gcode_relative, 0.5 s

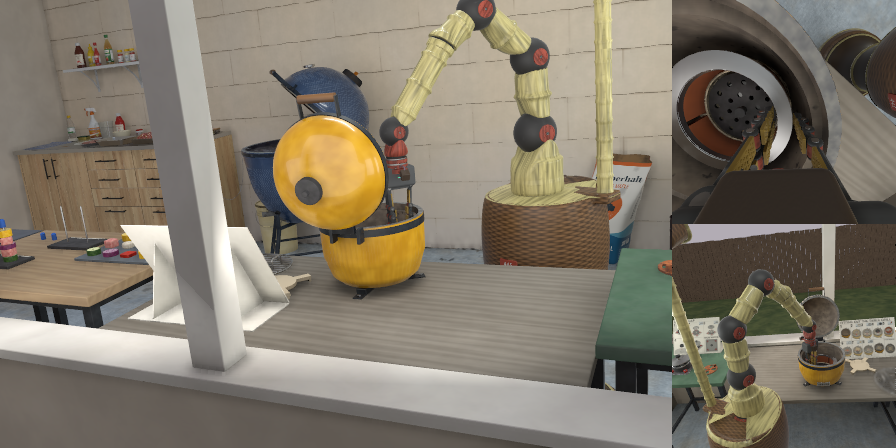R 471 -172 154, 1 0 -100, -88 47 -1, 32. Base. Camera 1833 1170 671, -62 -74 -25, -75 66 -11

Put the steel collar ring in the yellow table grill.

G91 G1 X21.5 Y-18.4 Z60.5 A-0.9 B0.0 C4.1 S32.7
